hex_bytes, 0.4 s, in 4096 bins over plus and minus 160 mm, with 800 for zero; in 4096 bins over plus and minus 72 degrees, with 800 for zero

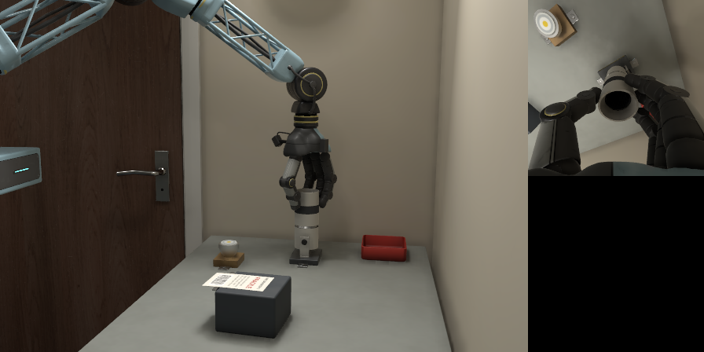R 101 279 1417, 0 100 0, 70 0 71, 52, tips 0 -35 175, 30 22 175, 0 40 178, -30 28 177. Camera 1272, 0 15 99, 100 0 0

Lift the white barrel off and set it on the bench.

7EC8057FD7FD800363C1C800800800800800800800800800800800800
